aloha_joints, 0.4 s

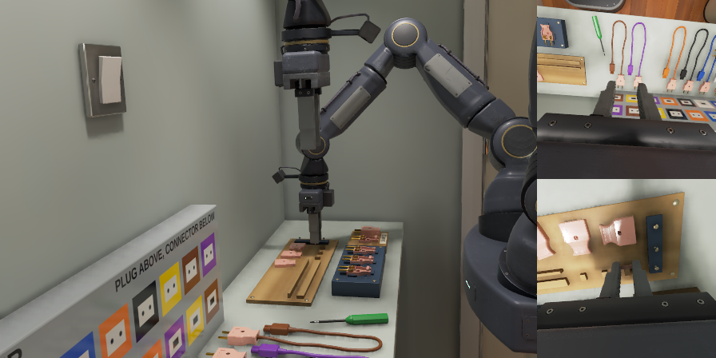R joints 4 42 5 96 -33 47 27, 498 -213 39, 0 0 -100, -5 -100 0, 16. L joints -15 7 -9 87 -19 88 7, 413 269 327, -1 0 -100, 0 100 0, 30. Torso joints 515. Base. Camera 269 1054 417, 25 -95 -18, -97 -25 -5
[-0.259, 0.129, -0.164, 1.527, -0.324, 1.529, 0.116, 0.27, 0.069, 0.735, 0.083, 1.674, -0.578, 0.818, 0.466, 0.14, 0.515, 0.000, 0.000, 0.000]

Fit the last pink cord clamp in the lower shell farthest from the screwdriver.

[-0.259, 0.129, -0.164, 1.527, -0.324, 1.529, 0.116, 0.27, -0.034, 0.585, 0.088, 1.889, -0.579, 0.795, 0.577, 0.00, 0.515, 0.000, 0.000, 0.000]
